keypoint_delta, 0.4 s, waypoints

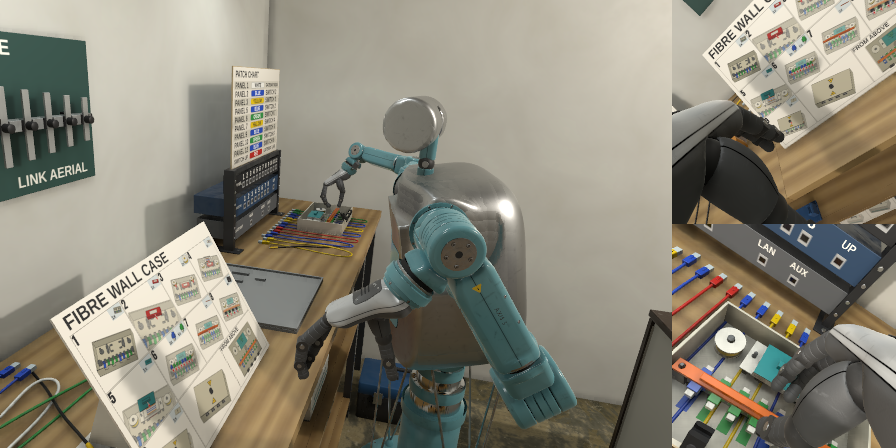R 30 487 1793, 10 97 -22, -96 15 22, 27, tips 15 26 124, 21 68 125, 4 68 125. L 48 375 549, 0 100 0, 100 0 -3, 96, tips 15 12 123, 21 -106 124, 4 -106 125. Base. Camera 574, 2 30 95, 100 -8 0

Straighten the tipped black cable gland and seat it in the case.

R509521509522438409529462406t500499499i500500500m500500500 L500500500 B500500500
